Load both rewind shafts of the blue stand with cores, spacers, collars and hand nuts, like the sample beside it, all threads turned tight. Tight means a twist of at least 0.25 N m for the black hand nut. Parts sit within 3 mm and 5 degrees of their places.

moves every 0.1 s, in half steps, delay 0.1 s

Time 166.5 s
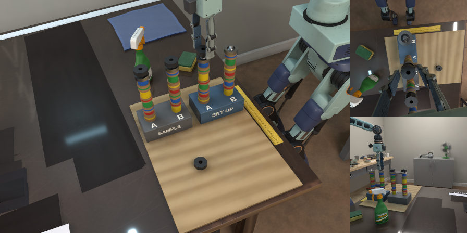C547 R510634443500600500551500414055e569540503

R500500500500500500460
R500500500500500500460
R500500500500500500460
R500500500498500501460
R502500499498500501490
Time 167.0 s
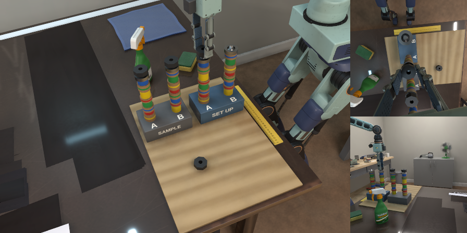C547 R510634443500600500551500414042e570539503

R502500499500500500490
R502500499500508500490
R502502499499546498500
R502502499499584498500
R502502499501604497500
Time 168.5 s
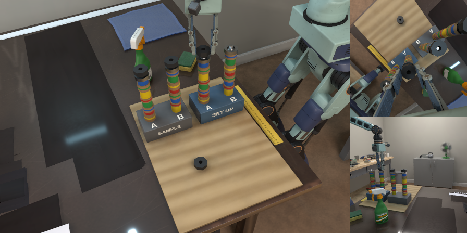C547 R510634443499600500403499526041e579535490

R501502497499606498500
R501502497499606498500
R501502497499606498500
R501502497498608496500
R501502497498608496500
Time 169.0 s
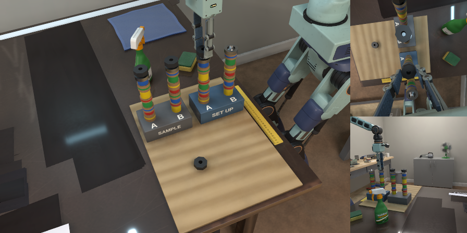C547 R510634443499600501472499596041e581534485

R501502497499604498500
R501502497497606499500
R501502497497608499500
R501502497497608499500
R501502497497606499500
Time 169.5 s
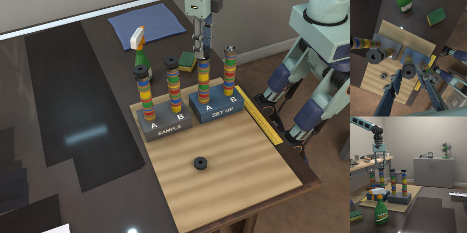C547 R510634443500600501566499575041e583534481

R501502497498608501500
R501502497498608501500
R501502497498608501500
R501502497498606501500
R501504497500608500500
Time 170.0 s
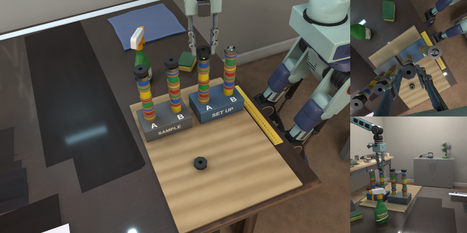C547 R510634443500600500598500483041e585535476

R501504497500604500500
R501504497500600500500
R501502497500564500500
hold
hold
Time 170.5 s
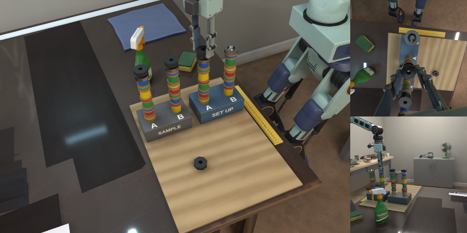C547 R510634443500600500566500425041e586535473

hold
R501502497500500500513
hold
R501502497
hold
R499500503500476500500
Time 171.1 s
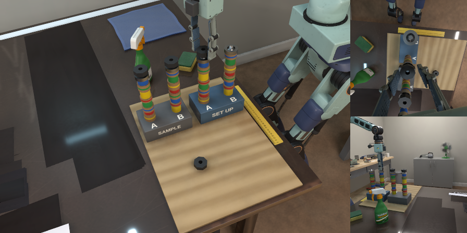C547 R510634443500600500566500425054e587535473

R498500501500434500500
R500500500498406501500
R500500500498398501500
R501500502500398500500
R500500500500398500500
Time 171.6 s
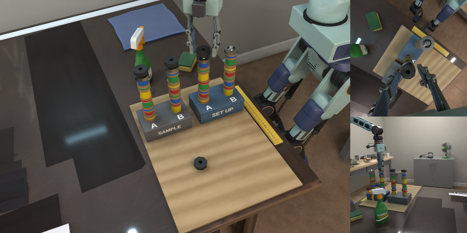C547 R510634443500600500599500486054e585535477

R500500500500396500500
R500500500500398500500
R500500500498396501500
R500500500498398501500
R500500500500398500500
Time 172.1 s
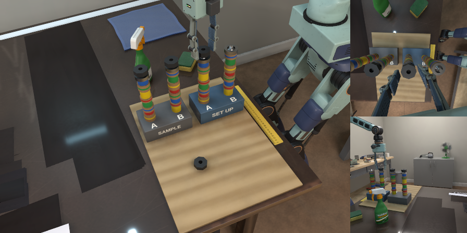C547 R510634443500600500566500575054e583534481

R500500500501398502500
R500500500500398500500
R501500502500396500500
R500500500500398500500
R500500500500398500500
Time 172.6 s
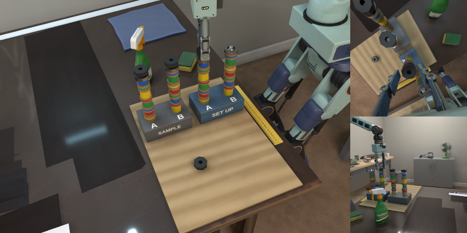C547 R510635443500600500475500597054e581534485

R500500500498396501500
R498500501498398501500
R500500500500398500500
R500500500501398502500
R500500500501396502500
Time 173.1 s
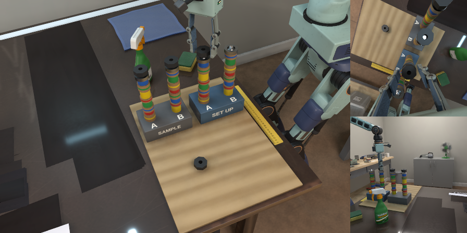C547 R510635443500600500403500522054e578535489

R501498502500398500500
R500500500500396500500e484504524
R498500501498398501500
R500500500500400500500
R500500500500398500500
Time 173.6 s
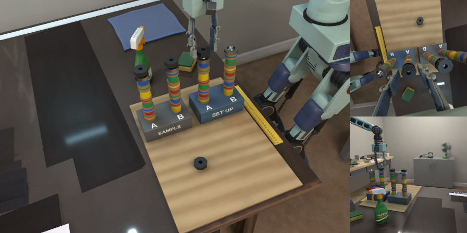C547 R510634443500600500420500439054e575536495

R500500500500396500500
R500500500498398501500
R500500500498422501500
R500500500500464500500
hold
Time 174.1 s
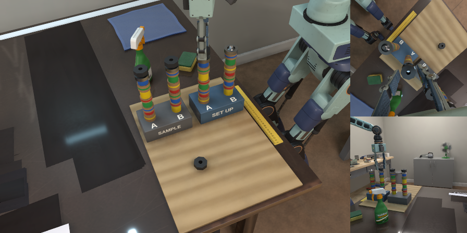C547 R510634443500600500493500400054e572537499

hold
R500500500500500500460
R500500500500500500460
R500500500500502500460
R500500500500502500460
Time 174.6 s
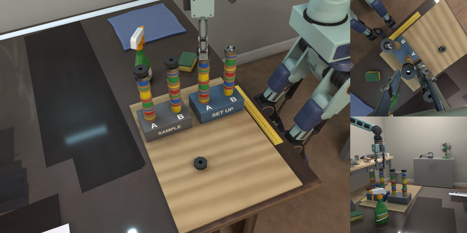C547 R510634443500600500494500400043e572538499

R499500498500500500490
R499500498498500501490
R499500498498524501490
R499500498500566500500
R499502498500594500500
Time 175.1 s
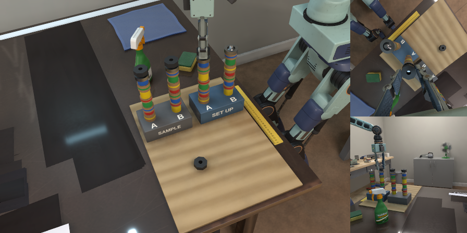C547 R510634443500600500479500402042e573537497

R499502498500602500500
R499502498500606500500
R499502498500604500500
R500502500500606500500
R500502500499604498500
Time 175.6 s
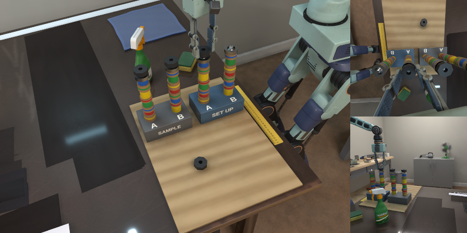C547 R510634443500600500407500464042e577535492

R500502500499604498500
R502502499501604497500
R502502499501606497500
R502502499499604498500
R502502499499604498500
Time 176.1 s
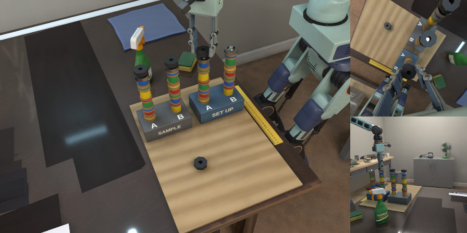C547 R510634443499600500425499566042e580534487

R502502499499606498500
R502502499499606498500
R502502499498604496500
R501502497498606496500
R503502497497606499500
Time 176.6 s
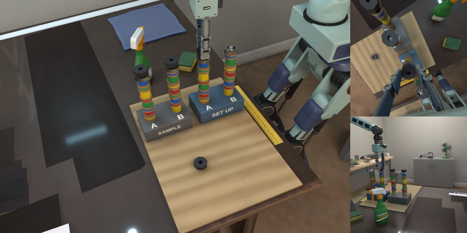C547 R510634443500600501506499600042e581534483

R503502497498604501500
R503502497498604501500
R503502497497602499500
R503502497497604499500
R503502497500606500500
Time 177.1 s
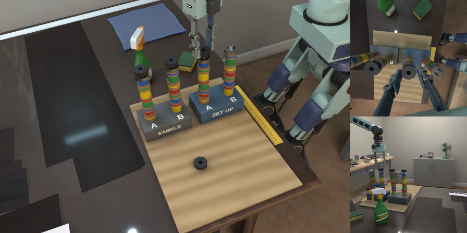C547 R510634443500600500591500541042e584534479

R502502495500606500500
R502502495500606500500
R500502496500606500500
R500502496500606500500
R500502496500604500500
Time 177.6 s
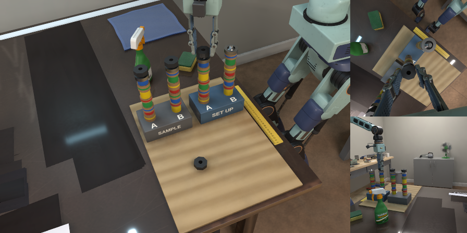C547 R510635443500600500589500454042e586535474

R500502496500582500500
R500502496500540500500
hold
hold
R500502496500498500512
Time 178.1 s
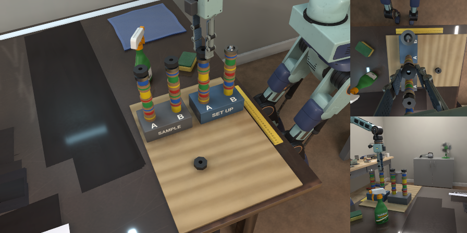C547 R510635443500600500557500418042e587535472

hold
hold
hold
R499500503500492500500
R498500501500456500500
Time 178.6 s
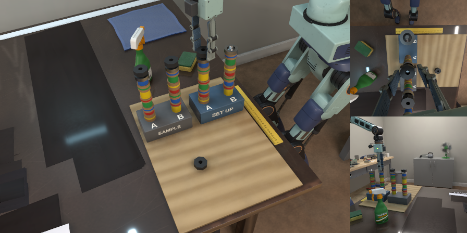C547 R510635443500600500560500420054e587535472

R500500500500418500500
R500500500498402501500
R500500500498398501500
R501500502500398500500
R500500500500398500500
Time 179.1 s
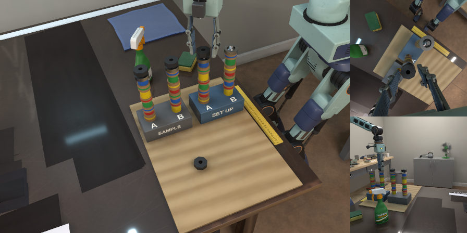C547 R510635443500600500599500486054e585534477

R500500500500398500500
R500500500500396500500
R500500500500396500500
R500500500500396500500
R500500500500398500500
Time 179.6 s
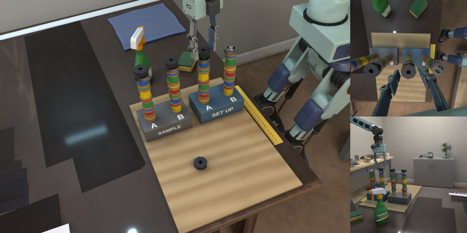C547 R510635443500600500567500574054e583534481

R500500500498396501500
R500500500498396501500
R499500503500398500500
R500500500500398500500
R500500500500398500500
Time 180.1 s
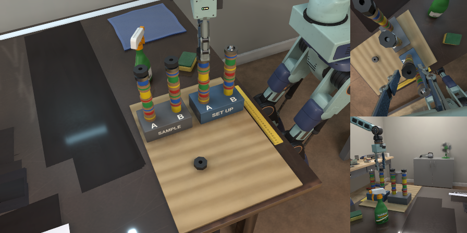C547 R510635443500600500465500594054e581534485

R500500500501400502500
R500500500499396503500e490502522
R500500500500396500500
R499500503500400500500
R500500500500396500500
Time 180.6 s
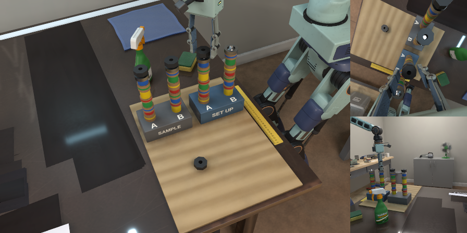C547 R510635443500600500405500532054e578535490

R502500499500398500500
R500500500500400500500
R500500500498398501500
R500500500498398501500
R500500500501396502500
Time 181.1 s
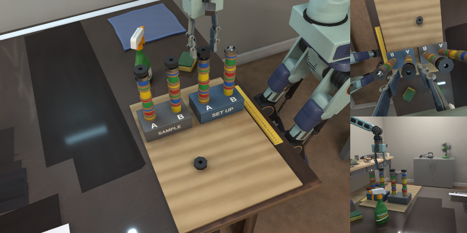C547 R510635443500600500427500432054e575536494

R500500500501398502500
R500500500500406500500
R498500501500442500500
R500500500500480500500
hold
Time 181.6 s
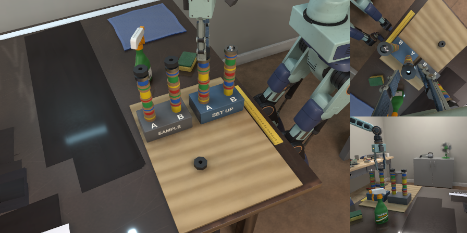C547 R510635443500600500483500401054e573537498

R500500500500500500460
R498500501500500500460
R500500500500502500460
R500500500500502500460
R499500498500500500490
